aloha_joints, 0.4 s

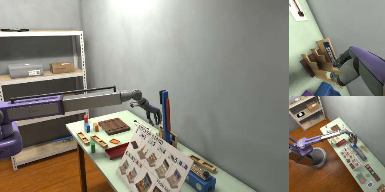R joints 20 94 311 -11 -54 -32, 892 -343 171, -6 -50 -86, 99 8 -11, 24, tips 15 28 122, 21 67 123, 4 67 123, -12 68 120, -28 69 107. Torso joints 616. Base. Camera 66 -1378 797, 55 77 -31, 82 -58 1
[0.342, 1.633, 0.311, -0.183, -0.941, -0.564, 0.26, 0.015, 0.028, 0.122, 0.021, 0.067, 0.123, 0.004, 0.067, 0.123, -0.012, 0.068, 0.120, -0.028, 0.069, 0.107, 0.616, 0.000, 0.000, 0.000]

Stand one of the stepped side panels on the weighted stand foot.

[0.345, 1.624, 0.312, -0.183, -0.934, -0.568, 0.26, 0.015, 0.028, 0.122, 0.021, 0.067, 0.122, 0.004, 0.066, 0.123, -0.012, 0.069, 0.120, -0.028, 0.070, 0.108, 0.616, 0.000, 0.000, 0.000]
